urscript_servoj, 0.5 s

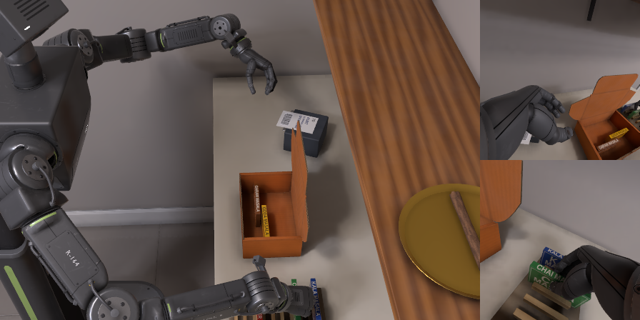R joints 42 42 -51 72 64 -41 22, 622 -241 57, -2 35 -93, 100 4 0, 8, tips 13 29 104, 20 49 105, 6 49 106, -8 34 53, -17 33 48. L joints 26 56 -11 99 86 -63 33, 547 282 268, -1 -72 -69, -100 -4 5, 26, tips 13 -20 105, 18 -59 105, 3 -58 105, -10 -59 102, -23 -61 92. Torso joints 801. Base. Camera 499 -945 1230, -1 71 -71, 100 0 -1
servoj([0.7386, 0.7249, -0.8868, 1.2565, 1.1199, -0.7224, 0.3761]) # right
rq_move(231) # right
set_thumb([0.013, 0.029, 0.104]) # right
set_index([0.020, 0.049, 0.105]) # right
set_middle([0.006, 0.049, 0.106]) # right
set_ring([-0.008, 0.034, 0.053]) # right
set_little([-0.017, 0.033, 0.048]) # right
servoj([0.4559, 0.9729, -0.1952, 1.7321, 1.5045, -1.0984, 0.5744]) # left
rq_move(173) # left
set_thumb([0.013, -0.020, 0.105]) # left
set_index([0.018, -0.059, 0.105]) # left
set_middle([0.003, -0.058, 0.105]) # left
set_ring([-0.010, -0.059, 0.102]) # left
set_little([-0.023, -0.061, 0.092]) # left
set_torso([0.801])
set_base([0.000, 0.000, 0.0000])

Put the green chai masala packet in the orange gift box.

servoj([0.8038, 0.7981, -0.8911, 1.4017, 1.1091, -0.8278, 0.4902]) # right
rq_move(255) # right
set_thumb([0.014, 0.041, 0.100]) # right
set_index([0.020, 0.044, 0.104]) # right
set_middle([0.004, 0.041, 0.103]) # right
set_ring([-0.008, 0.034, 0.049]) # right
set_little([-0.018, 0.033, 0.044]) # right
servoj([0.4550, 0.9734, -0.1946, 1.7327, 1.5049, -1.0981, 0.5744]) # left
set_little([-0.024, -0.061, 0.091]) # left
set_base([0.000, 0.000, 0.0005])
